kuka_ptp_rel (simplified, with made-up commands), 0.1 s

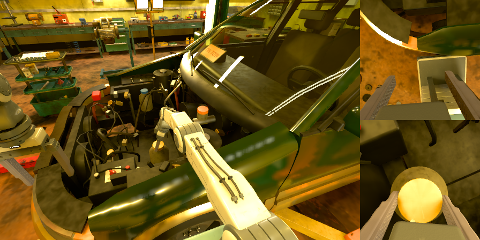R joints -2 88 27 16 58 -67, 920 -100 811, 13 24 -96, 88 -48 0, 67. L joints 7 -4 120 0 64 -7, 568 220 1153, 0 0 -100, 0 -100 0, 80. Torso joints 761. Camera 243 -26 1516, 76 -23 -61, -30 -96 0

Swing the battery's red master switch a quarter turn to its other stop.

R: PTP_REL {A1 -0.19, A2 -1.54, A3 3.42, A4 -0.09, A5 -2.53, A6 2.52}
R: GRIP(57.1)
L: PTP_REL {A1 -0.45, A2 1.86, A3 -0.30, A4 0.00, A5 -1.55, A6 0.45}
L: GRIP(40.0)
